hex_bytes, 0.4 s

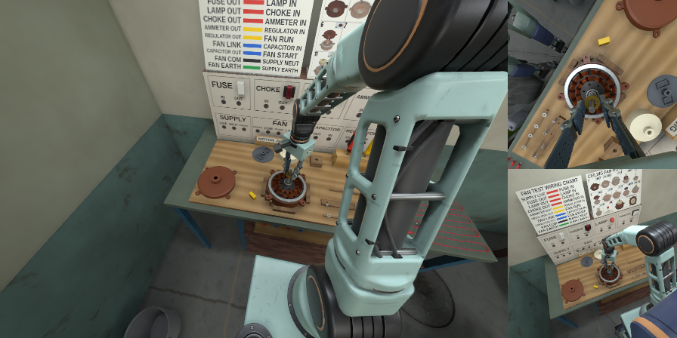R 152 551 427, 1 100 -1, -64 1 77, 33. Base. Camera 721, 0 78 63, 100 0 0

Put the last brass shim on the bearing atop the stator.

7FF80E993800800800CD1800800800
